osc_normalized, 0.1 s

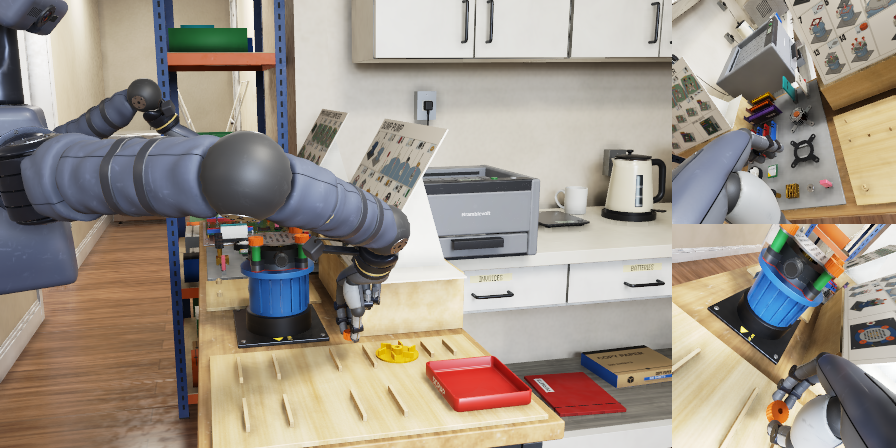R 505 -286 57, 0 4 -100, 29 96 4, 19, tips 15 30 124, 24 64 125, 6 63 125, -10 43 56, -22 42 51. L 471 305 240, 0 0 -100, -100 0 0, 96, tips 15 12 123, 21 -106 124, 4 -106 125, -13 -107 122, -28 -104 102. Base. Camera -62 -1149 446, 52 83 -20, 85 -53 -1

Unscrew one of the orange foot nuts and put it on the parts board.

[0.001, 0.000, -0.042, -0.005, -0.002, -0.026, 0.92, 0.000, 0.000, 0.000, 0.000, 0.000, 0.000, 0.000, 0.000, 0.000, 0.000, 0.000, 0.000, 0.000, 0.000, 0.000, 0.000, 0.000, 0.000, 0.000, 0.000, 0.000, -1.00, 0.000, 0.000, 0.000, 0.000, 0.000, 0.000, 0.000, 0.000, 0.000, 0.000, 0.000, 0.000, 0.000, 0.000, 0.000, 0.000, 0.000, 0.000]
